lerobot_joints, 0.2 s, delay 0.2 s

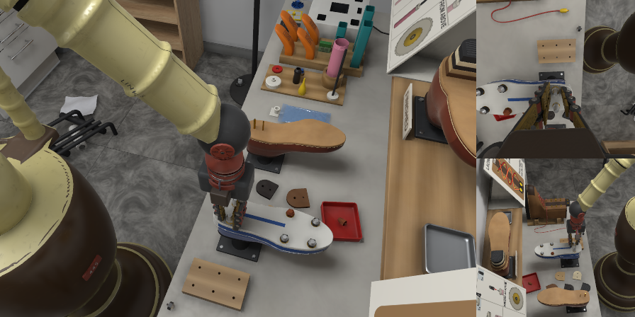R joints -22 5 36 101 0 37 106, 485 187 188, 1 0 -100, -99 -11 -1, 24. Torso joints 259. Camera 634 -109 854, -23 54 -81, 92 39 -1
{"j1.pos": -22.3, "j2.pos": 5.4, "j3.pos": 36.4, "j4.pos": 100.9, "j5.pos": -0.2, "j6.pos": 36.6, "j7.pos": 106.2, "grip.pos": 18, "t1.pos": 258.7}

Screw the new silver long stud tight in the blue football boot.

{"j1.pos": -22.2, "j2.pos": 5.4, "j3.pos": 36.4, "j4.pos": 100.8, "j5.pos": 0.2, "j6.pos": 36.8, "j7.pos": 53.1, "grip.pos": 18, "t1.pos": 258.7}
